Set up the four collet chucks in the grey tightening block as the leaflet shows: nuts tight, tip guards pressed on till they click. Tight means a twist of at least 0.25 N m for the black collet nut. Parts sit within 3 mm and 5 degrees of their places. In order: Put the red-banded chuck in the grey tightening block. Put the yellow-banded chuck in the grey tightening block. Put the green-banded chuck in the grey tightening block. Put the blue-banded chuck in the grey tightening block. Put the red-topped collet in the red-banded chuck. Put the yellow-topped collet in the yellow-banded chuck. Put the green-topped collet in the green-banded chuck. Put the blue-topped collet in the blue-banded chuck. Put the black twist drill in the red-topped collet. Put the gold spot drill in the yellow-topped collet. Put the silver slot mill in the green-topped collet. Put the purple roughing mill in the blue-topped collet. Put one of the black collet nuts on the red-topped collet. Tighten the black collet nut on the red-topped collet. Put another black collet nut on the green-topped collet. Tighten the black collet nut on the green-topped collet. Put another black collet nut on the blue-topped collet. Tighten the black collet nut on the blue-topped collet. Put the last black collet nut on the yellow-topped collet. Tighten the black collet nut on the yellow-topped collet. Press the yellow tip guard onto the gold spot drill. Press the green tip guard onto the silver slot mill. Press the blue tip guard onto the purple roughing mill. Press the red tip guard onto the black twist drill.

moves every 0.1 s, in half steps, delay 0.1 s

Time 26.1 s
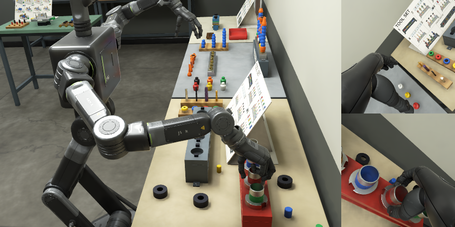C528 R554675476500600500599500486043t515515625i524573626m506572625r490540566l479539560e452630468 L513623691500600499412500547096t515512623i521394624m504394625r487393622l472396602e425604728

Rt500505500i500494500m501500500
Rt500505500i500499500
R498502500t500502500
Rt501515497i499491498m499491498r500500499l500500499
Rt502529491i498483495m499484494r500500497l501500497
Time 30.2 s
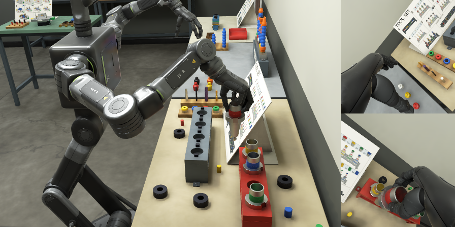C528 R543636520500600500599500485031t516522624i525567626m507569626r490543556l478542551e464616474 L513623691500600499412500547096t515512623i521394624m504394625r487393622l472396602e425604728

R467498615
R468498611
R469498613e550498558
R469498613e551496564
R468496611e549494568
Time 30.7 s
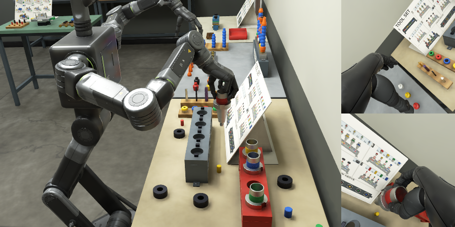C528 R536638549500600500599500485031t516522624i525567626m507569626r490543556l478542551e476617487 L513623691500600499412500547096t515512623i521394624m504394625r487393622l472396602e425604728

R466498611e548496574
R466498611e544492577
R466498611e543472581
R468498611e537452582 Le502498498
R469498605e530434577 Le500500500
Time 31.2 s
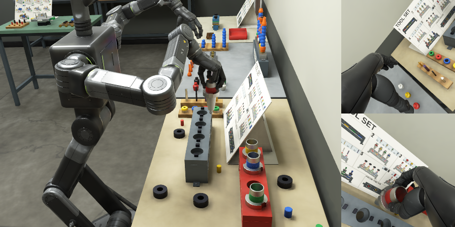C528 R529640577500600500599500485031t516522624i525567626m507569626r490543556l478542551e487613506 L513624691500600499412500547096t515512623i521394624m504394625r487393622l472396602e425604728

R471496599e522422576
R473498586e516432573
R477500574e513466569
R483506555e509492555
R487514538e507508537
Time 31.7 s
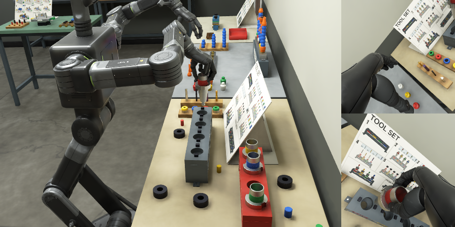C528 R524643599500600500599500486031t516522624i525567626m507569626r490543556l478542551e491601522 L513624691500600499412500547096t515512623i521394624m504394625r487393622l472396602e425604728

R490522519e505516522
R495518507e502510512 Le498498500
Re501504508
hold
R496488499
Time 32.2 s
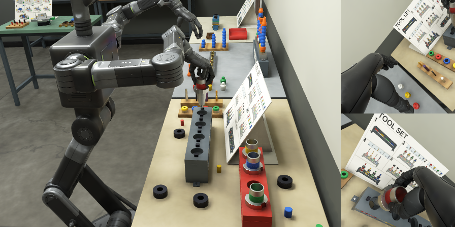C528 R523648601499600500599500485031t516522624i525567626m507569626r490543556l478542551e491604525 L513624691500600499412500547096t515512623i521394624m504394625r487393622l472396602e425604728

R496490499
hold
hold
hold
R497490496
